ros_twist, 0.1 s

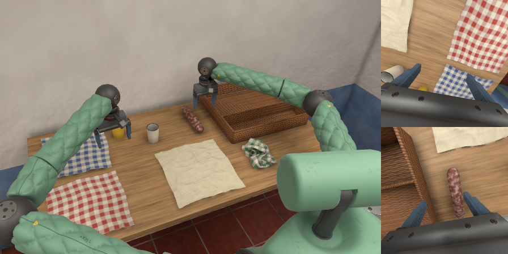R 938 -242 131, 0 0 -100, 9 100 0, 89. L 824 250 182, 0 0 -100, 0 100 0, 110. Base. Camera -130 466 1019, 67 -40 -63, -48 -87 4

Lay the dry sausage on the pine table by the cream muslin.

right_twist: {linear: {x: 0.114, y: 0.087, z: -0.076}, angular: {x: 0.00, y: 0.00, z: 0.00}}
right_gripper: {position: 0.089}
left_twist: {linear: {x: 0.000, y: 0.000, z: 0.000}, angular: {x: 0.00, y: 0.00, z: 0.00}}
left_gripper: {position: 0.110}
cmd_vel: {linear: {x: 0.000, y: 0.000}, angular: {z: 0.00}}
